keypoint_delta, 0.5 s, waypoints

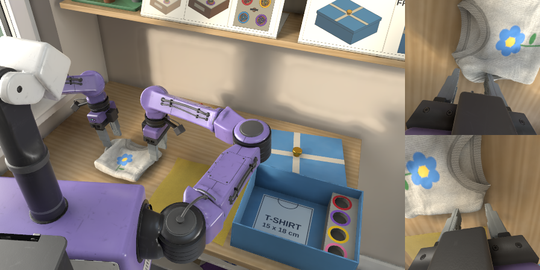R -138 808 888, -3 100 2, 36 -1 93, 51. L -302 802 946, 17 98 -6, -37 0 -93, 53. Base. Camera 841, 1 64 77, 100 -1 0

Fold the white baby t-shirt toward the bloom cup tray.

R500516500501500503498501495 L500513499 B500500500
